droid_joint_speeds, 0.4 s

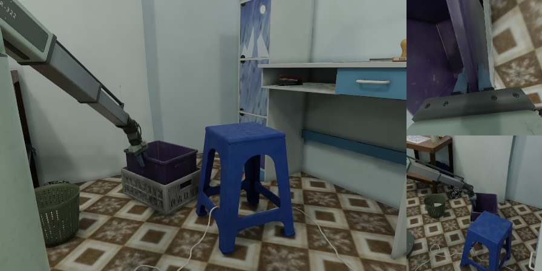R joints 43 57 256 256 -15 -48 -50, 666 -642 241, -1 -26 -96, -27 93 -25, 20. Camera -677 -149 758, 81 -53 -26, -55 -83 -2

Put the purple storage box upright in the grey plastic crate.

[0.00, -0.01, -0.001, -0.001, -0.02, 0.02, 0.02, 1.00]
